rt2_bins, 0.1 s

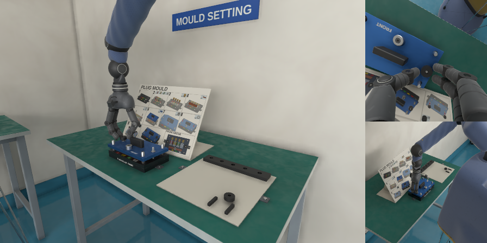R 606 -19 864, -1 0 -100, -65 76 0, 30, tips 0 -27 177, 15 25 178, -15 25 178. Base. Camera 378 -854 1136, 51 82 -26, 85 -53 -1

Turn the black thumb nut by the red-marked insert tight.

0 128 128 128 128 128 164 204 128 128 128 128 128 128 128 128 128 128 128 128
